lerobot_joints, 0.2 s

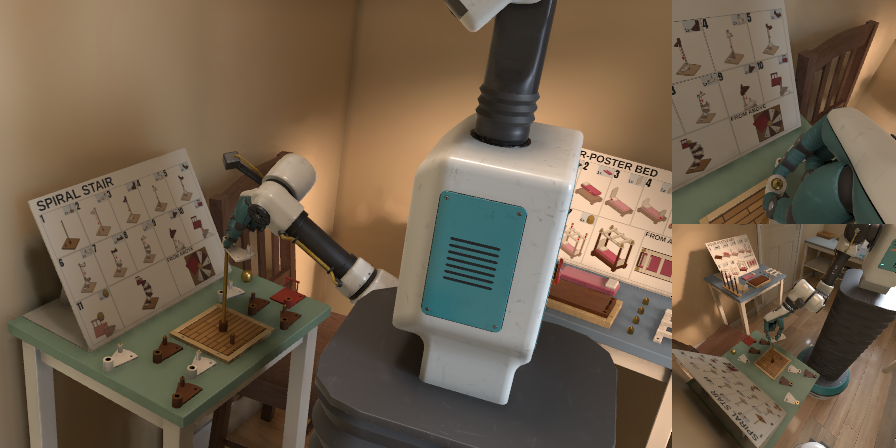R joints 9 11 116 -15 -87 72, 481 -336 216, 40 18 -90, 41 -91 0, 5, tips 15 31 124, 16 58 126, 6 44 66, -10 41 59, -22 41 53. Torso joints 422. Base. Camera -84 852 872, 26 -87 -42, -94 -33 10
{"j1.pos": 8.9, "j2.pos": 10.6, "j3.pos": 115.6, "j4.pos": -14.6, "j5.pos": -87.5, "j6.pos": 72.2, "grip.pos": 6, "thumb_x.pos": 15.4, "thumb_y.pos": 30.5, "thumb_z.pos": 124.1, "index_x.pos": 16.3, "index_y.pos": 58.1, "index_z.pos": 125.6, "middle_x.pos": 6.3, "middle_y.pos": 43.8, "middle_z.pos": 66.4, "ring_x.pos": -10.4, "ring_y.pos": 41.2, "ring_z.pos": 59.0, "little_x.pos": -21.8, "little_y.pos": 40.5, "little_z.pos": 53.2, "t1.pos": 422.0, "forward.pos": 0.0, "left.pos": 0.0, "turn_left.pos": 0.0}

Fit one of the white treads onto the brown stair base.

{"j1.pos": 5.0, "j2.pos": 9.6, "j3.pos": 110.9, "j4.pos": -15.9, "j5.pos": -79.2, "j6.pos": 74.6, "grip.pos": 0, "thumb_x.pos": 15.6, "thumb_y.pos": 36.6, "thumb_z.pos": 122.5, "index_x.pos": 17.1, "index_y.pos": 52.2, "index_z.pos": 123.8, "middle_x.pos": 6.3, "middle_y.pos": 43.7, "middle_z.pos": 66.2, "ring_x.pos": -10.5, "ring_y.pos": 41.4, "ring_z.pos": 58.9, "little_x.pos": -21.4, "little_y.pos": 40.5, "little_z.pos": 53.0, "t1.pos": 422.0, "forward.pos": 0.0, "left.pos": -0.1, "turn_left.pos": 0.0}
